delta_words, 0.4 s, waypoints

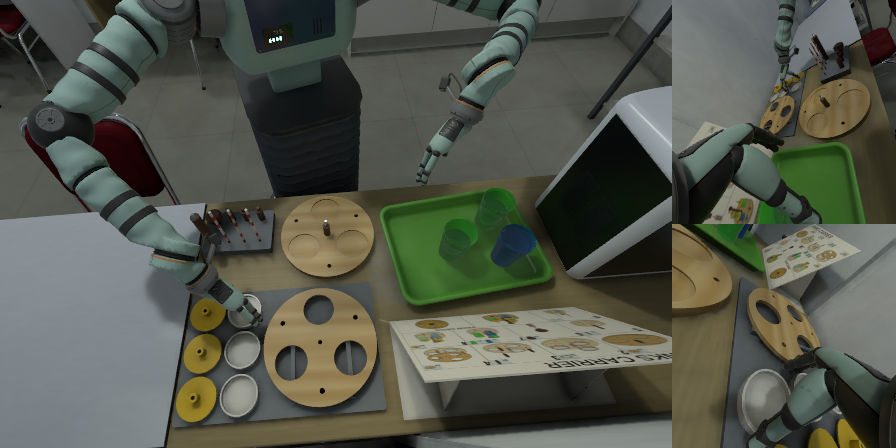R -242 716 228, 0 100 0, 80 0 -60, 81, tips 13 -10 103, 18 89 104, 3 90 105. L 193 552 490, 0 100 0, 65 0 76, 81, tips 13 10 103, 18 -89 104, 3 -89 105. Base. Camera 756, -4 85 53, 100 4 0

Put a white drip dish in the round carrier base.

R down 14 near 1 tipaway 0 close 5t500506501i500494501m500493500 L right 0t500500500i500500500 B500500500
